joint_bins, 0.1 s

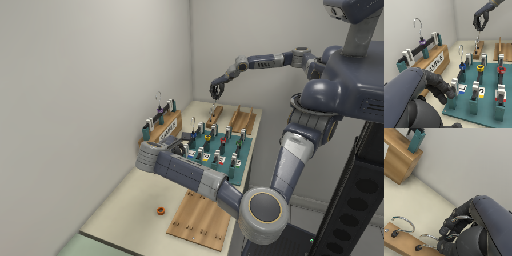R joints 56 90 -94 85 75 -47 24, 608 -266 163, 7 1 -100, 98 20 7, 5, tips 15 37 125, 21 58 125, 4 56 126, -13 51 122, -28 53 109. L joints 79 75 -82 78 130 -78 -40, 452 307 192, -18 -52 -83, -74 63 -23, 38, tips 15 -20 124, 24 -73 125, 6 -73 126, -10 -40 66, -22 -39 59. Torso joints 580. Base. Camera 66 819 698, 47 -71 -52, -84 -53 -3

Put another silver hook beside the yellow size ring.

123 128 127 139 115 123 147 0 128 129 128 127 127 128 128 128 128 128 128 128 128 128 128 128 128 128 128 128 128 128 101 128 128 128 128 128 128 128 128 128 128 128 128 128 128 128 128 128 128 128
